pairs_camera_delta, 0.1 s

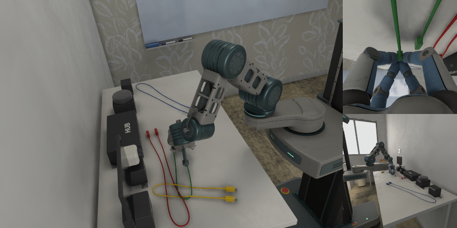R 41 104 1108, 3 15 99, -81 -58 12, 6, tips 0 -17 156, 17 0 156, 0 8 157, -9 0 157. Base. Camera 778, -13 -81 -57

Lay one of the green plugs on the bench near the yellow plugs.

position x=+0 y=+0 z=+0 grip=-6 thumb thumb_x=+0 thumb_y=+12 thumb_z=-7 index index_x=-21 index_y=+0 index_z=-12 middle middle_x=+0 middle_y=-24 middle_z=-16 ring ring_x=+23 ring_y=+0 ring_z=-15 | base forward=+0 left=+0 turn_left=+0.0
